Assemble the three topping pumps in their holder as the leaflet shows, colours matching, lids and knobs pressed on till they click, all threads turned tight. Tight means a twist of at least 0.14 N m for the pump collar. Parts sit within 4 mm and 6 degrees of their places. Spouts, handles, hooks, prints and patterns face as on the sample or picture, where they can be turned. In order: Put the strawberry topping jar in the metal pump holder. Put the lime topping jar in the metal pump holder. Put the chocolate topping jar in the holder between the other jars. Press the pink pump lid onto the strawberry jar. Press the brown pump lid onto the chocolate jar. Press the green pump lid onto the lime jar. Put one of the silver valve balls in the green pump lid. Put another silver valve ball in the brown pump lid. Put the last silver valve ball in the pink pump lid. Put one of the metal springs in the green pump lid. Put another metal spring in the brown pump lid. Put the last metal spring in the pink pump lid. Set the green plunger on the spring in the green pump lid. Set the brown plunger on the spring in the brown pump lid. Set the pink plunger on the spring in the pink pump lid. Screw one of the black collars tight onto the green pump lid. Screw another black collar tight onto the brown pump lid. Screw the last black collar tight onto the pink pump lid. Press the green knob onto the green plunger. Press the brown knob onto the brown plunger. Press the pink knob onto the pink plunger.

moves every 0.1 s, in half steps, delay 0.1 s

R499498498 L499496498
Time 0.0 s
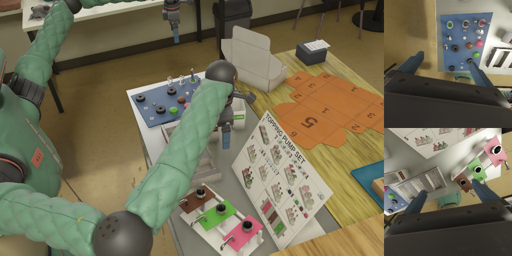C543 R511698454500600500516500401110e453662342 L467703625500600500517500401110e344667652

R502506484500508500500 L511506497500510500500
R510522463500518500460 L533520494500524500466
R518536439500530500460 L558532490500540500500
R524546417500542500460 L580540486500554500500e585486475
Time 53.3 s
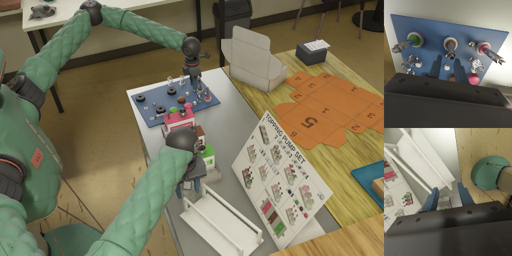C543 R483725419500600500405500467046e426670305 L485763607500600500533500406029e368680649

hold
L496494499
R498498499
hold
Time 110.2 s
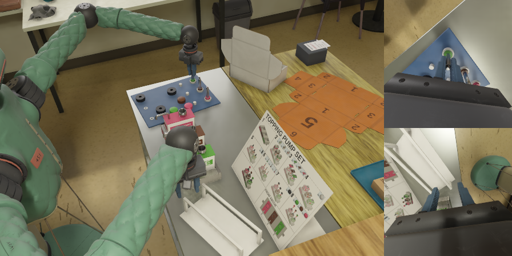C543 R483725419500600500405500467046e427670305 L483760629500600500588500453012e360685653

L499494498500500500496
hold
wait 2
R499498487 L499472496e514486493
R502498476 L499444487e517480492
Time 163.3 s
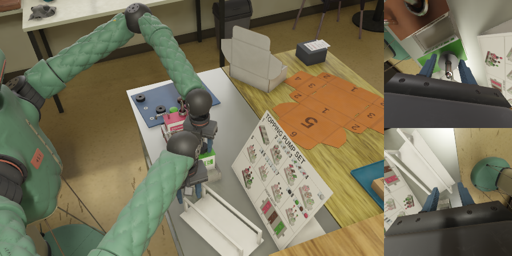C543 R484725414500600500405500467046e424671303 L494740480500600500597500476053e432659587

L497496503498460499500
hold
hold
L498496501500500500497
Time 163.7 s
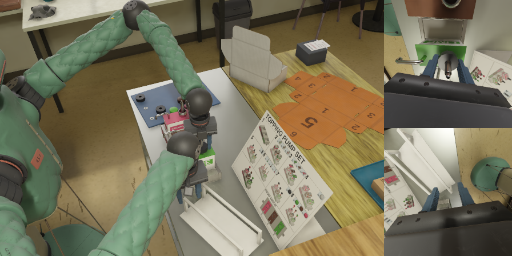C543 R484725414500600500405500467046e424671303 L494740480500600500599500514045e431657587

hold
hold
hold
hold
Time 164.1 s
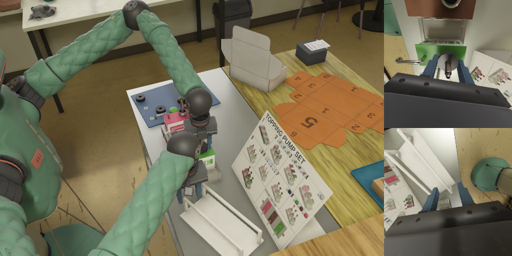C543 R484725414500600500405500467046e424671303 L494740480500600500599500514045e431657587

hold
hold
L496496501500548500500e510516494
L496496501500594500500
L498496501500612500500e516542502
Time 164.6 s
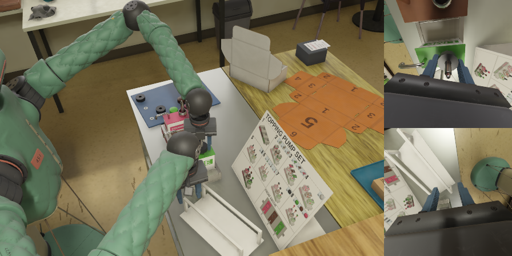C543 R484725414500600500406500467046e424671303 L494740480500600500600500491045e431657587

L498496501500614500500
L498496501500614500500e515538500
L498498499500612500500
L498496501500610500500e513536499
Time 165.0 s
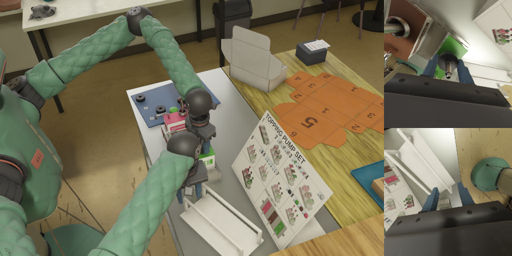C543 R484725414500600500406500467046e424671303 L494740480500600500560500420045e433664589

L498496501500612500500
L498496501500608500500e511532497
L498496501500610500500
L498496501500610500500e511532497
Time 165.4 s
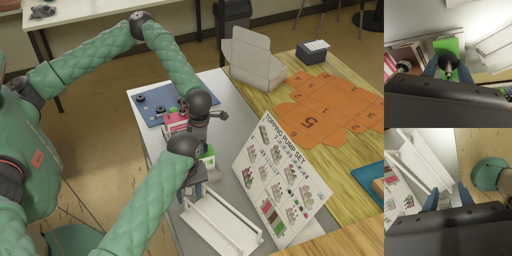C543 R484725414500600500405500467046e424671303 L494740480500600500483500401045e434670591

L498496501500612500500
L498498501500612500500e512530493
L498498501500610500500
L498496501500610500500e510526494
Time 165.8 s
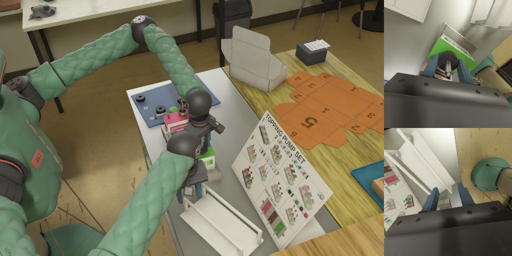C543 R484725414500600500405500467046e424671303 L494740480500600500423500437045e435675592

L496498501500610500500
L498496501500610500500e510526492
L498496501500608500500
L498498501500610500500e508522494
